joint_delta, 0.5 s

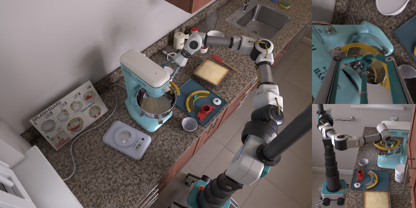R joints 113 67 -113 91 -61 59 9, 612 -253 287, 34 46 -82, -92 -3 -40, 10, tips 0 -9 199, 10 7 199, -10 6 199. Torso joints 473. Base. Camera 156 485 1296, 32 -46 -83, -82 -57 0

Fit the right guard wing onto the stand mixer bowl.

R486494496525470454535490t500503499i487497495m513496495 B500500500
